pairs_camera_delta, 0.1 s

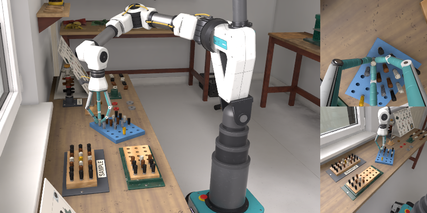R -266 61 1610, -2 93 37, 77 -22 61, 9, tips 0 -11 199, 9 5 200, -10 5 199. Base. Camera 700, 2 -93 -37

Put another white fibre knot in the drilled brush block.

position x=+0 y=-1 z=+0 grip=-9 thumb thumb_x=+0 thumb_y=+11 thumb_z=-5 index index_x=-16 index_y=-9 index_z=-8 middle middle_x=+16 middle_y=-8 middle_z=-7
